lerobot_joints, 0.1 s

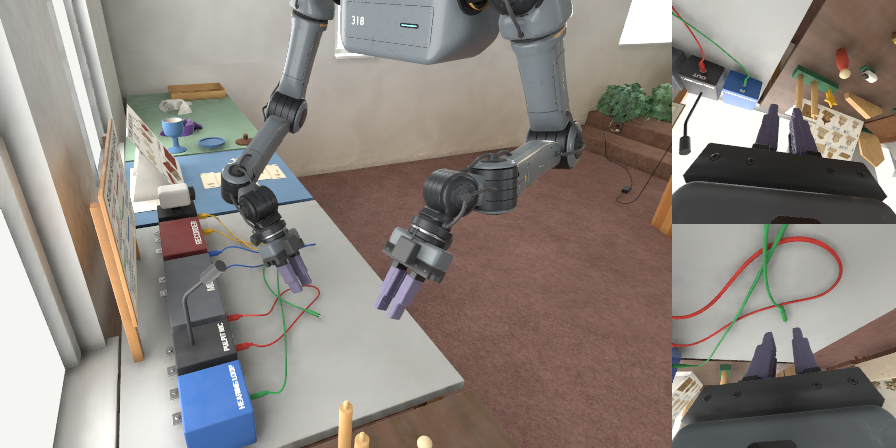R joints 5 14 -31 77 -65 -38 -14, 304 -22 79, -13 52 -84, -97 -23 0, 26. L joints -30 10 10 125 -30 -56 27, 372 285 237, 57 -5 -82, 8 100 0, 19. Torso joints 652. Base. Camera 825 613 699, -62 -62 -49, -72 70 2
{"right_j1.pos": 5.0, "right_j2.pos": 14.5, "right_j3.pos": -30.9, "right_j4.pos": 77.3, "right_j5.pos": -64.7, "right_j6.pos": -37.8, "right_j7.pos": -13.6, "right_grip.pos": 27, "left_j1.pos": -30.2, "left_j2.pos": 10.5, "left_j3.pos": 10.0, "left_j4.pos": 125.0, "left_j5.pos": -30.4, "left_j6.pos": -56.3, "left_j7.pos": 27.3, "left_grip.pos": 20, "t1.pos": 651.8, "forward.pos": 0.0, "left.pos": 0.0, "turn_left.pos": 0.0}

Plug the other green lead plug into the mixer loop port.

{"right_j1.pos": 6.3, "right_j2.pos": 12.8, "right_j3.pos": -33.3, "right_j4.pos": 72.3, "right_j5.pos": -61.2, "right_j6.pos": -37.2, "right_j7.pos": -17.9, "right_grip.pos": 27, "left_j1.pos": -30.1, "left_j2.pos": 10.4, "left_j3.pos": 10.0, "left_j4.pos": 124.9, "left_j5.pos": -30.5, "left_j6.pos": -56.3, "left_j7.pos": 27.4, "left_grip.pos": 20, "t1.pos": 651.8, "forward.pos": 0.0, "left.pos": -0.2, "turn_left.pos": 0.0}
